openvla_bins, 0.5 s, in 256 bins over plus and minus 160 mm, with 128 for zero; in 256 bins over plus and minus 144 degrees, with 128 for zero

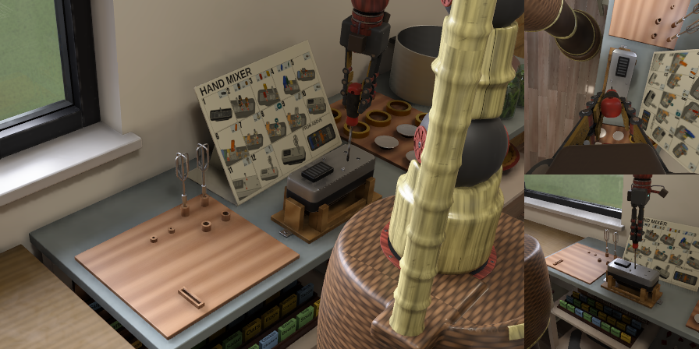R 206 -166 1607, -5 83 56, -85 -33 41, 30. Base. Camera 1038, 5 -84 -55

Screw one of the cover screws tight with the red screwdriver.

119 135 121 129 112 117 2 128 128 128
